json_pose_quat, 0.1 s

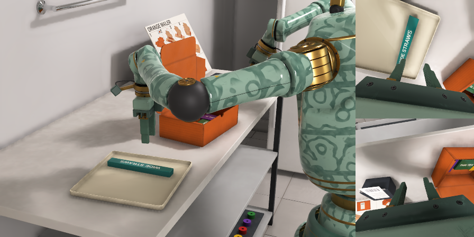R 476 -237 131, 46 13 -88, -26 96 1, 45. L 501 329 96, -1 -3 -100, 32 -95 2, 48. Base. Camera -284 1415 632, 50 -79 -34, -84 -54 1
{"right": {"position": [0.476, -0.237, 0.131], "rotation": [0.246, -0.128, 0.960, 0.037], "gripper": 0.045}, "left": {"position": [0.501, 0.329, 0.096], "rotation": [0.014, 0.986, 0.163, -0.009], "gripper": 0.048}, "base": [0.000, 0.000, 0.000]}

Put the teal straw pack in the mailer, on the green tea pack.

{"right": {"rotation": [0.245, -0.128, 0.960, 0.037]}, "left": {"position": [0.500, 0.364, 0.076], "rotation": [0.002, 0.994, 0.109, 0.002]}}
